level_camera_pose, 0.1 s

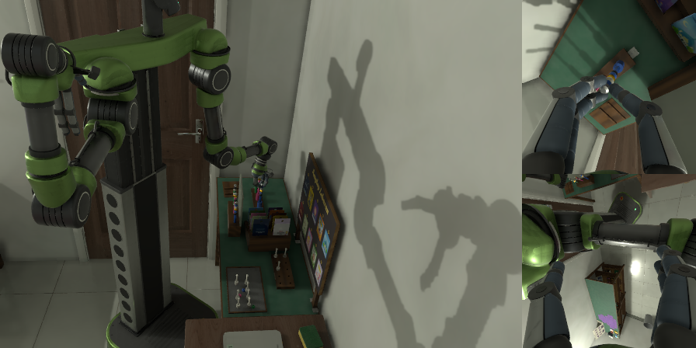R -394 463 908, 1 90 43, 8 42 -90, 126, tips 0 -75 146, 12 74 147, -12 74 147. L 120 1278 1770, 16 97 18, -66 24 -72, 1, tips 0 8 147, 12 -12 148, -12 -8 146. Base. Camera 2165, 5 56 82, 100 -9 0
R402616477501590543508542410126t500500500i500500500m500500500 L530820693516597518434524428001t500500500i500500500m500500500 B500500500

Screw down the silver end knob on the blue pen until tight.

L530820693516597518434524428000t500501500i500498500m500506496
